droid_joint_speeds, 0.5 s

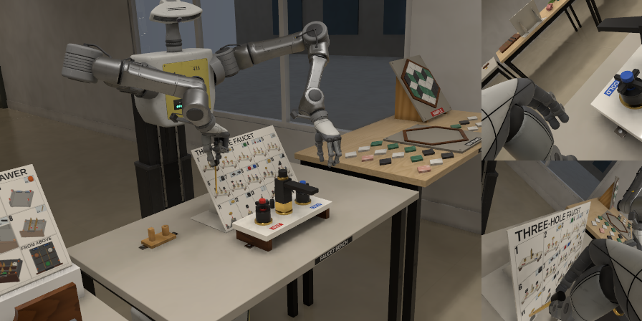R joints 92 73 -95 117 133 -51 -65, 513 -196 248, -1 0 -100, -30 95 0, 3, tips 16 38 134, 17 65 135, 7 49 67, -11 47 60. L joints 95 64 -127 117 25 -34 101, 640 214 172, 0 0 -100, -97 26 0, 46, tips 14 -20 134, 26 -82 136, 7 -82 135, -11 -44 71. Torso joints 806. Base. Camera 1692 -1121 717, -72 63 -30, 67 74 -6

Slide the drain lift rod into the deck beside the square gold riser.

[0.02, -0.67, 0.13, -0.60, 0.06, -0.19, -0.09, 1.00, 0.000, 0.000, 0.000, 0.000, 0.000, 0.000, 0.000, 0.000, 0.000, 0.000, 0.000, 0.000, 0.00, 0.00, 0.00, 0.00, 0.00, 0.00, 0.00, 0.55, 0.000, 0.000, 0.000, 0.000, 0.000, 0.000, 0.000, 0.000, 0.000, 0.000, 0.000, 0.000, 0.001, 0.000, 0.000, 0.000]
